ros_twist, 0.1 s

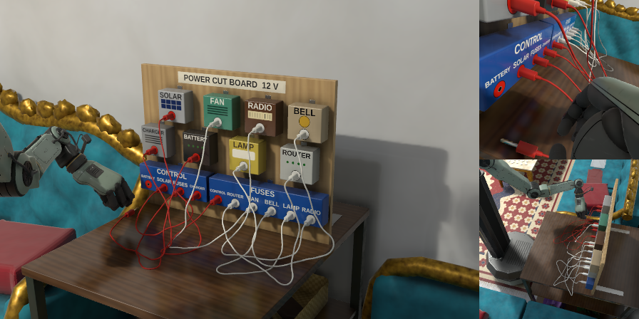R 685 178 48, 37 -3 -93, 1 -100 4, 5, tips 23 39 128, 24 74 131, 8 52 89, -13 48 80. Base. Camera -471 -949 694, 81 50 -31, 52 -85 -1

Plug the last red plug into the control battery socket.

twist: {linear: {x: 0.121, y: 0.005, z: -0.039}, angular: {x: 0.00, y: -0.01, z: 0.27}}
gripper: {position: 0.004}
thumb: {thumb_x: 0.000, thumb_y: 0.000, thumb_z: 0.000}
index: {index_x: 0.000, index_y: 0.000, index_z: 0.000}
middle: {middle_x: 0.000, middle_y: 0.000, middle_z: 0.000}
ring: {ring_x: 0.000, ring_y: 0.000, ring_z: 0.000}
cmd_vel: {linear: {x: 0.000, y: 0.000}, angular: {z: 0.00}}
